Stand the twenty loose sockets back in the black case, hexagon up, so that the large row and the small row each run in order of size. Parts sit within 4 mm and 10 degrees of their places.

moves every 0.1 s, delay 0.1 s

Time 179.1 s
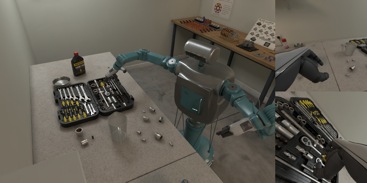C535 R450714586503599516405507469015t517525606i517569607m507543574e512679644 L598663410464579550581500559017t515476624i515430626m507457574e666681433

R527498452501489499500
R530499453502488500500e485507476
R532499454502488501500
R533499455503488502500
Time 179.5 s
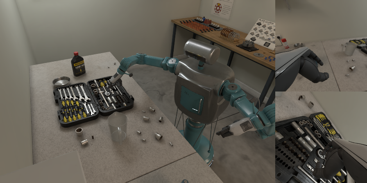C535 R462713566500598518412509454015t517525606i517569607m507543574e506683634 L598663410464579550581500559017t515476624i515430626m507457574e666681433

R534499455503488503500
R535499455503487504500
R536499456504487505500
R536500457505488507500e488505458
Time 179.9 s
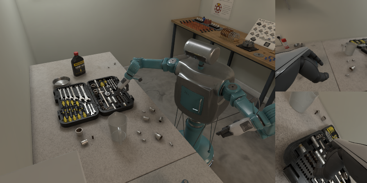C535 R477713548492597522421507439015t517525606i517569607m507543574e501687619 L598663410464579550581500559017t515476624i515430626m507457574e666681433

R536500456504488508500e490503454
R535500455504488508500e492503450
R534501454505489509500e495497447
R531501453505490510500e498485446
